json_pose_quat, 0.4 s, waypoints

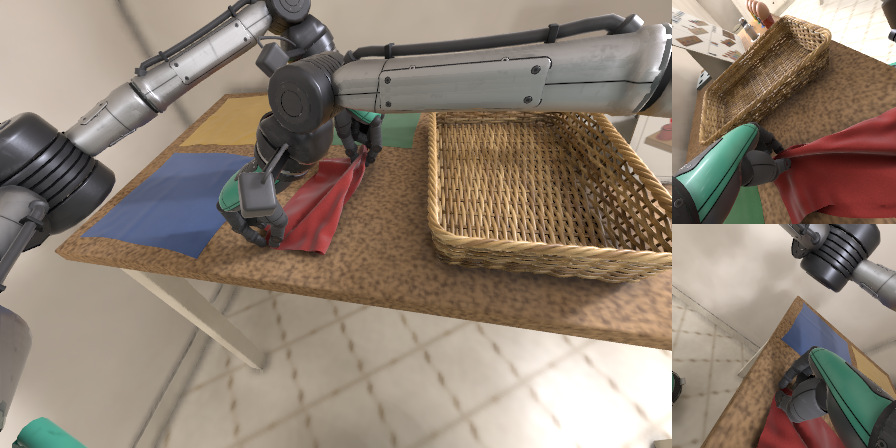R 417 245 814, 0 0 -100, -14 99 0, 0, tips 14 40 122, 16 60 125, 6 44 74, -10 40 66, -21 39 59. L 606 181 830, -3 17 -99, -14 97 17, 0, tips 16 -53 122, 15 -69 125, 6 -46 64, -10 -43 56, -22 -42 51. Base. Head 22 28. Camera 241 34 1097, 59 33 -73, 35 -93 -14
{"right": {"position": [0.417, 0.245, 0.814], "rotation": [0.002, 0.069, -0.998, -0.001], "gripper": 0.000, "thumb": [0.014, 0.040, 0.122], "index": [0.016, 0.060, 0.125], "middle": [0.006, 0.044, 0.074], "ring": [-0.010, 0.040, 0.066], "little": [-0.021, 0.039, 0.059]}, "left": {"position": [0.606, 0.181, 0.830], "rotation": [0.006, 0.073, -0.994, -0.086], "gripper": 0.000, "thumb": [0.016, -0.053, 0.122], "index": [0.015, -0.069, 0.125], "middle": [0.006, -0.046, 0.064], "ring": [-0.010, -0.043, 0.056], "little": [-0.022, -0.042, 0.051]}, "base": [0.000, 0.000, 0.000], "head": [0.386, 0.488]}

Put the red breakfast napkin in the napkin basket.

{"right": {"position": [0.417, 0.245, 0.822], "rotation": [0.003, 0.069, -0.998, 0.001], "gripper": 0.006, "thumb": [0.015, 0.033, 0.124], "index": [0.015, 0.064, 0.126]}, "left": {"thumb": [0.016, -0.059, 0.120], "index": [0.016, -0.062, 0.123], "middle": [0.006, -0.045, 0.063], "ring": [-0.011, -0.043, 0.056], "little": [-0.021, -0.041, 0.052]}, "head": [0.385, 0.488]}
